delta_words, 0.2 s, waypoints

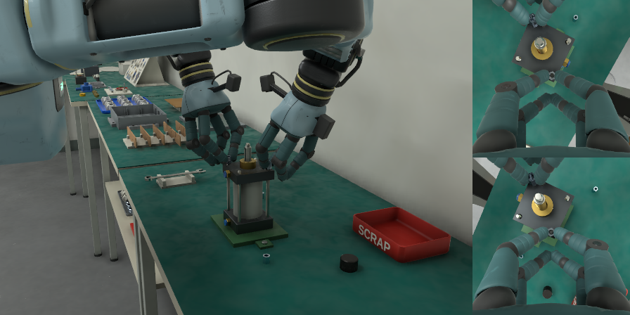R 66 235 716, -31 91 28, 68 1 73, 5, tips 19 -10 131, 19 10 130, -19 6 129, -19 -6 129. L -29 235 773, 27 93 -25, -68 0 -73, 4, tips 18 11 129, 19 -9 130, -19 -6 128, -19 5 128. Base. Camera 359, 0 29 96, 100 1 0

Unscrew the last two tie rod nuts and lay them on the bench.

R right 5 away 11 tipaway 1 ccw 38 close 5t499512495i500484493m500487494r500512494 L left 6 up 2 near 12 ccw 37 close 4t500483491i500528482m500523484r500476484 B500500500
